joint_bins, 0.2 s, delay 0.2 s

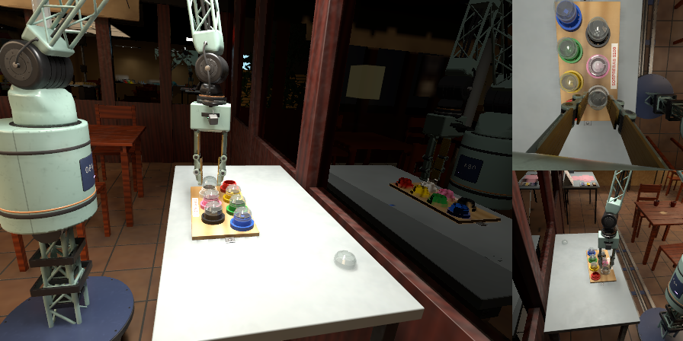R joints 20 38 132 -1 10 79, 556 -193 66, 0 0 -100, -99 15 0, 48. Torso joints 220. Base. Camera 482 -1079 385, 24 92 -31, 97 -23 7

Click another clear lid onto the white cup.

129 130 130 140 122 116 56 128 128 128 128
